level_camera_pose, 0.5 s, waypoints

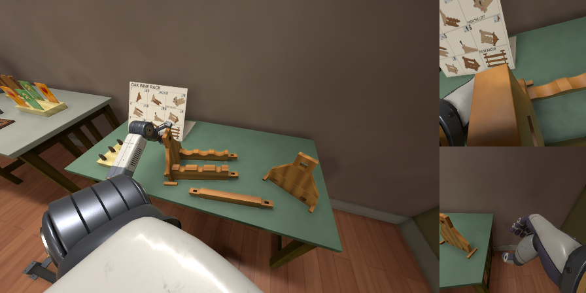R 554 352 78, -31 79 53, 62 -26 74, 53, tips 15 12 124, 21 80 126, 4 81 125, -13 81 122, -27 83 109. L -259 557 571, 29 96 -6, 11 -10 -99, 4, tips 16 -38 123, 24 -56 125, 6 -58 124, -10 -41 61, -22 -40 54. Base. Head 40 44. Camera 1420, 0 69 72, 100 0 0
R638588270469579553562474574053t500500500i500500500m500500500r500500500l500500500 L435639393529596494511490401004t500500500i500500500m500500500r500500500l500500500 B500500500 E500500

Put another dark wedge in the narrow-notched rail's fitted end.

R638588270469579553562474574054l500499500 L418633397525597504544492410026t499512501i500488501m500491501r500500503l501501504
